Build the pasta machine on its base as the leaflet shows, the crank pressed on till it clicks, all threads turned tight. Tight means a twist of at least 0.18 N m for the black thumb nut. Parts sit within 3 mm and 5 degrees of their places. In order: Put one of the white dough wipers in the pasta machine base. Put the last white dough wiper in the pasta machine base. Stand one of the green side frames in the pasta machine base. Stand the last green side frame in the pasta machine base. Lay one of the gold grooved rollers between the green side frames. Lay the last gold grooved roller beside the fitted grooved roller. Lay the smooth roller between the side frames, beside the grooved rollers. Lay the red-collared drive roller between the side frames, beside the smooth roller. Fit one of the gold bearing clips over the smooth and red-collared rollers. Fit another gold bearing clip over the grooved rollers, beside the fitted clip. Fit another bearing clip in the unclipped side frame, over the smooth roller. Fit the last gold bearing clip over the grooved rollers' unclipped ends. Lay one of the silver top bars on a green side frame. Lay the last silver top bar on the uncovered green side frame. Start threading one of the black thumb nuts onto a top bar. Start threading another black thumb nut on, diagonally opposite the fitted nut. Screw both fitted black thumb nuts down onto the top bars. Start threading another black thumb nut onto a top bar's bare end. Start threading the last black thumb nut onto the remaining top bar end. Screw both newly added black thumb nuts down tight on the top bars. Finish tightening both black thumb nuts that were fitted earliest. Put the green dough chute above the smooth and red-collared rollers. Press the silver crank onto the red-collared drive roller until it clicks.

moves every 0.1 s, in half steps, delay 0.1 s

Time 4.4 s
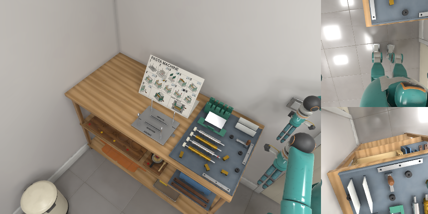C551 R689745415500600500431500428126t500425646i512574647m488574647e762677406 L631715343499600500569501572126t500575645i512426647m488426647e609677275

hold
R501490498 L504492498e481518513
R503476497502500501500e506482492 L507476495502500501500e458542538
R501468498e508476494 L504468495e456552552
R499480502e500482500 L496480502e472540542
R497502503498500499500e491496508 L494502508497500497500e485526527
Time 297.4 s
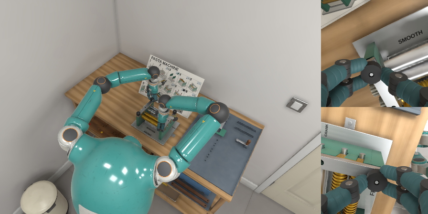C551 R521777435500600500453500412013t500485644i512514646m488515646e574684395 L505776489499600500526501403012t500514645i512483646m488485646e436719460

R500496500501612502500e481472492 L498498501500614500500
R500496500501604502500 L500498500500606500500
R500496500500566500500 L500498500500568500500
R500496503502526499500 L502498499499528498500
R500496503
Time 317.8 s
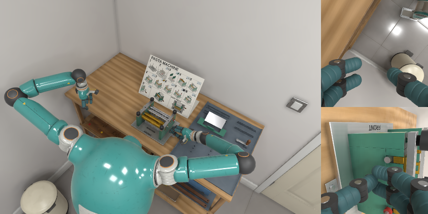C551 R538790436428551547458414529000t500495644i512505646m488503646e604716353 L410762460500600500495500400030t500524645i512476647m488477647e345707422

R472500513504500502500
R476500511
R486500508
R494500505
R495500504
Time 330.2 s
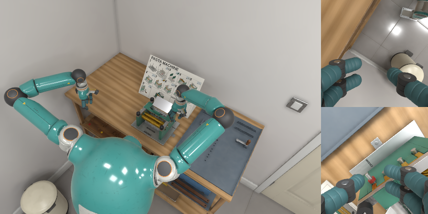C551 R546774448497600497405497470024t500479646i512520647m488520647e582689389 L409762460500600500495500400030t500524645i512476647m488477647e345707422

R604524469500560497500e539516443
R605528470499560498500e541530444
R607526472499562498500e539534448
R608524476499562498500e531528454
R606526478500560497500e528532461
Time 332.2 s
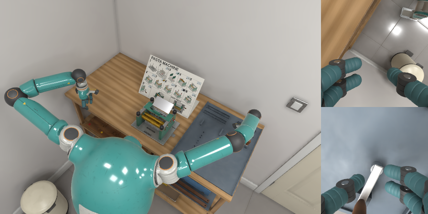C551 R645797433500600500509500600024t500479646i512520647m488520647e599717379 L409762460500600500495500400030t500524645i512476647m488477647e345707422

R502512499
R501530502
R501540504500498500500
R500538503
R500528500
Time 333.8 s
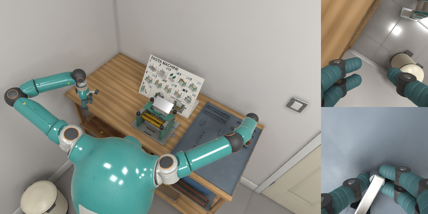C551 R646805433500600500509500600010t500486647i512513647m488513648e599721380 L409762460500600500495500400030t500524645i512476647m488477647e345707422

Rt500509496i500495498m500493497
Rt500520492i500489495m500486495
Rt500525488i500485492m500482493
R500496500i500484493
R498468501501500502500i500483492m500481492
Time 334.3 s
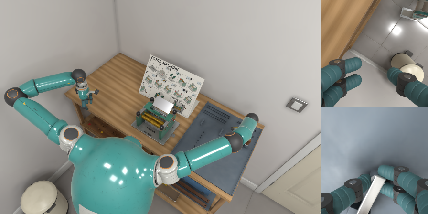C551 R646805433500600500509500600006t500489645i512512647m488512647e599721380 L410762460500600500495500400030t500524645i512476647m488477647e345707422

R491440502502500503500e498462487
R466432505510500513500i500482492m500480491
R442442509515500524500t500523488
R430464510517500530500t500525486i500480491m500478490
R424478512520500533500t500528484i500478489m500476488
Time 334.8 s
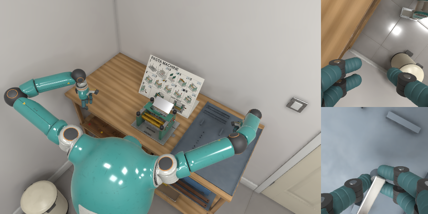C551 R637792435488599508509493599006t500489645i512512646m488512647e600713374 L409762460500600500495500400030t500524645i512476647m488477647e345706422

R424484512521500532500
R421486512523500533500
R421486512521500534500
R422486513520500533500
R424486512521500532500
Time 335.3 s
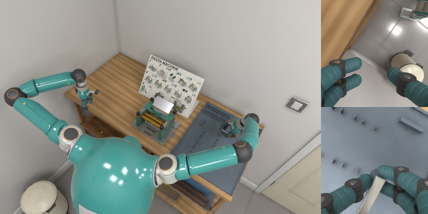C551 R613787439457586528515476596005t500489645i512512646m488512647e603712362 L409762460500600500495500400030t500524645i512476647m488477647e345706422

R422488513523500533500
R421488512521500534500
R421488512521500532500
R422488513521500532500
R424488512523500533500
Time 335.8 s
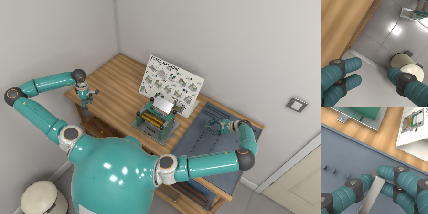C551 R593783443437566542523464590005t500489645i512512646m488512647e604714356 L410762460500600500495500400030t500524645i512476647m488477647e345706422

R422488513521500534500e502510496
R420488513520500533500e502512503
R420488513521500532500e502514503
R420490513521500532500
R422488513521500532500
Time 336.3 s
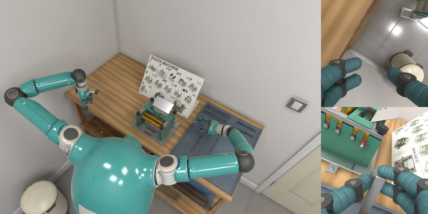C551 R571780447422535552535456582005t500489645i512512646m488512647e604718355 L409762460500600500495500400030t500524645i512476647m488477647e345706422

R422492513523500533500
R422506513521500532500
R428524514519500528500
R456548508512500519500
R484562502
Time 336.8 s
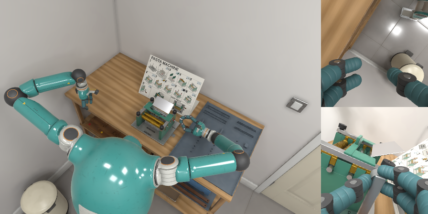C551 R551781450417502555548453574005t500489645i512512646m488512647e605728361 L409762460500600500495500400030t500524645i512476647m488477647e345706422

R497542500
R500516500
R500502500
hold
R498500501499500498500
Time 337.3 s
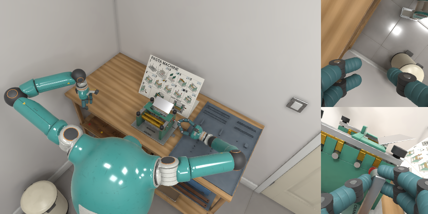C551 R551788450417501556549453574005t500489645i512512646m488512647e604735365 L409762460500600500495500400030t500524645i512476647m488477647e345706422

R492508506488508494500
R487516510480514490500e501476494
R483516510483512490500
R483508510490506493500
R486504508i500477489m500475487
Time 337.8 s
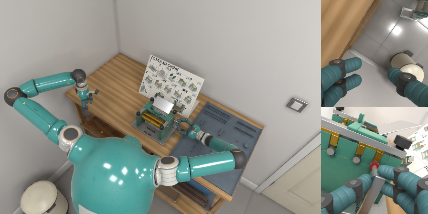C551 R547792453422513561552459575005t500489645i512512646m488512647e604732365 L409762460500600500495500400030t500524645i512476647m488477647e345706422

R489500508
R483500510500500500500
R480500513
R480498513
Rt500528483i500478490m500476488
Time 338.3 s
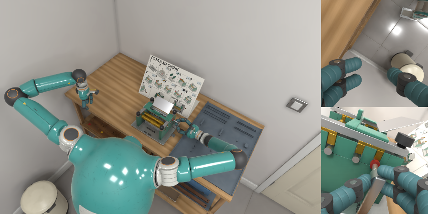C551 R547792453423513562553459575005t500489645i512511646m488511647e604732365 L410762460500600501495501400030t500524645i512476647m488477647e345706422

hold
hold
R488498507
R496498501
R502498496
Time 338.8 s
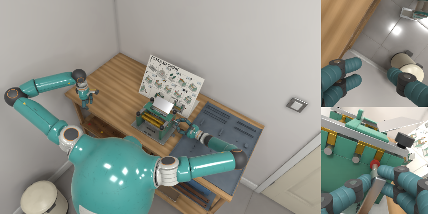C551 R547792453422513562552459575005t500490645i512512646m488512647e604732365 L410762460500600500495500400030t500524645i512476647m488477647e345706422

R507498492
R500498497502502499500
R491496502
R484496505503502500500
R482494506504502499500
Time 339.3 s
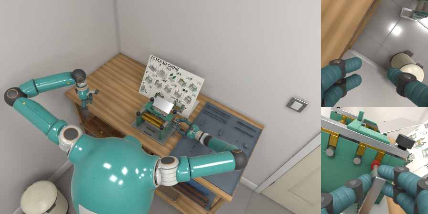C551 R547791453423513563553458574005t500490645i512512646m488512647e605732364 L410762460500600500495500400030t500524645i512476647m488477647e345706422

R479494508
R476494511
R471494515
R466494518501498502500
hold
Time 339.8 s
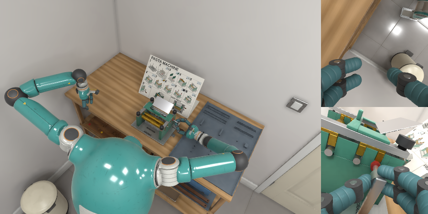C551 R546792453425513564554457572005t500490645i512511646m488512647e605732364 L410762460500600501495501400030t500524645i512476647m488477647e345706422

hold
R474492512
hold
R476492511
R486492505
R494492499
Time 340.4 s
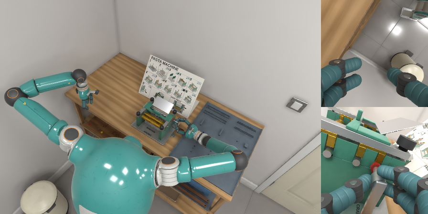C551 R546791454424513564554457572005t500490645i512511645m488512647e605733364 L410762460500600501495501400030t500524645i512476647m488477647e345706422

R493492498
R490492500
R491494502
R500496503
R502498503
